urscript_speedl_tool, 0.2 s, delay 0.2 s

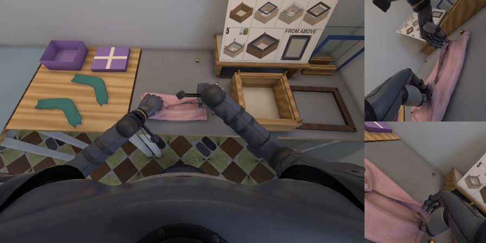R 83 579 363, 0 100 0, 3 0 100, 29, tips 15 25 124, 21 69 125, 4 68 125, -13 69 122, -27 71 109. L -110 598 347, 4 87 50, -60 42 -68, 0, tips 15 -39 126, 21 -51 126, 3 -51 126, -12 -47 121, -27 -49 110. Base. Head 0 66. Camera 1409, 0 91 41, 100 0 0

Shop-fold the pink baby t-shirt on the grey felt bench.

speedl(in_tool([0.000, 0.000, 0.000, 0.00, 0.00, 0.00]), a=5) # right
rq_move(179) # right
set_thumb([0.000, 0.000, 0.000]) # right
set_index([0.000, 0.000, 0.000]) # right
set_middle([0.000, 0.000, 0.000]) # right
set_ring([0.000, 0.000, 0.000]) # right
set_little([0.000, 0.000, 0.000]) # right
speedl(in_tool([0.000, 0.000, 0.000, 0.00, 0.00, 0.00]), a=5) # left
rq_move(255) # left
set_thumb([0.000, 0.000, 0.000]) # left
set_index([0.000, 0.000, 0.000]) # left
set_middle([0.000, 0.000, 0.000]) # left
set_ring([0.000, 0.000, 0.000]) # left
set_little([0.000, 0.000, 0.000]) # left
set_base([0.000, 0.000, 0.00])
set_head([0.00, 0.00])
